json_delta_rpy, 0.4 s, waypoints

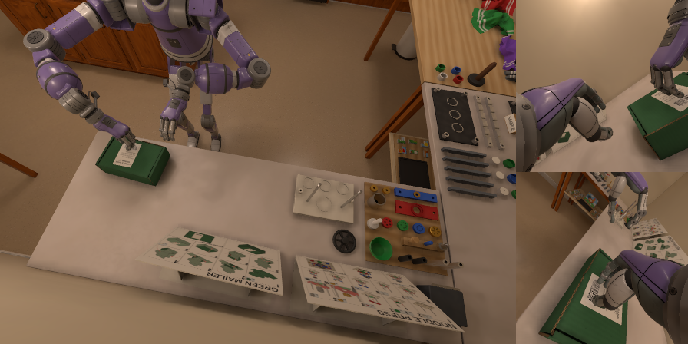R 572 -90 929, 16 -2 -99, 17 99 1, 25, tips 15 27 125, 21 67 125, 4 67 125, -13 68 121. L 556 103 998, 52 -9 -85, -84 14 -53, 40, tips 15 -19 124, 21 -74 125, 4 -74 125, -12 -74 121. Base. Camera 1060 447 1826, -42 1 -91, -9 99 5

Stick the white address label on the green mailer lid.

{"right": {"position": {"x": -28.0, "y": -63.6, "z": 41.2}, "rotation": {"roll": 1.9, "pitch": 0.6, "yaw": -4.8}, "thumb": {"thumb_x": -0.1, "thumb_y": -0.4, "thumb_z": -0.1}, "index": {"index_x": 0.0, "index_y": 0.2, "index_z": 0.3}, "middle": {"middle_x": 0.0, "middle_y": 0.2, "middle_z": 0.1}}, "left": {"position": {"x": -0.4, "y": -0.2, "z": 0.6}, "rotation": {"roll": 0.0, "pitch": -0.1, "yaw": 0.0}, "thumb": {"thumb_x": 0.1, "thumb_y": 0.1, "thumb_z": 0.0}, "index": {"index_x": 0.0, "index_y": -0.2, "index_z": -0.8}}, "base": {"forward": -0.1, "left": 0.1, "turn_left": 0.0}}
